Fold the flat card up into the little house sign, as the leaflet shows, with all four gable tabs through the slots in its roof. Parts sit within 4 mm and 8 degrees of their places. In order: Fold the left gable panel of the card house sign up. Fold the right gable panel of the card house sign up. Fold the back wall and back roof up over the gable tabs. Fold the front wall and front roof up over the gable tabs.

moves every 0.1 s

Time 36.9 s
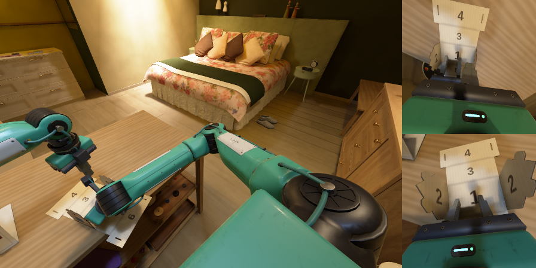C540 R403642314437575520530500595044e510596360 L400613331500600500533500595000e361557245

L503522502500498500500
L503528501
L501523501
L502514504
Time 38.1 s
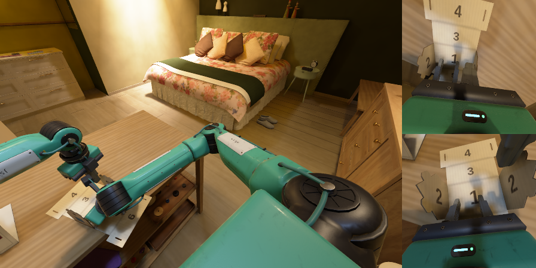C540 R403642314437575520530500595044e510596360 L401624332500600500531500595000e362562246

L502500504
L503500508
L503499507
L501499502
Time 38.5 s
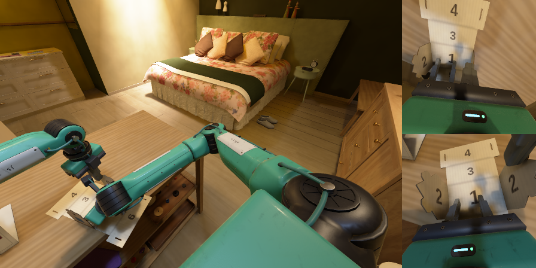C540 R403642314437575520530500595044e510596360 L402624334500600500531500595000e363562248

L498499495
L497500490
L498499492
hold
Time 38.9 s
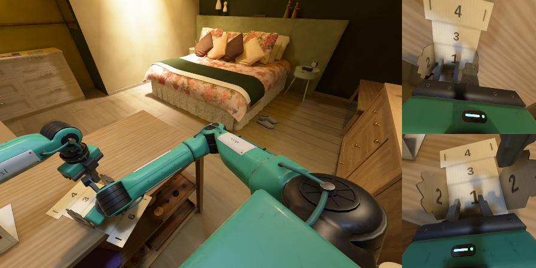C540 R403642314437575520530500595044e510596360 L401624332500600500531500595000e362562246

L500499499
L500500499
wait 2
L502499505
L504499510
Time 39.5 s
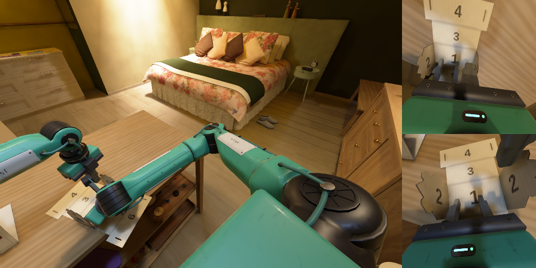C540 R403642314437575520530500595044e510596360 L401624332500600500531500595000e362562247

L503500508
L501500502
L498499494
L497499489
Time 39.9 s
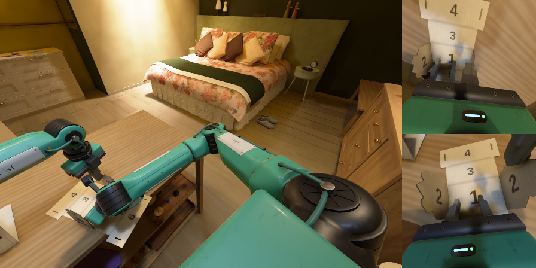C540 R403642314437575520530500595044e510596360 L402624333500600500531500595000e363562248

L497499491
hold
hold
hold
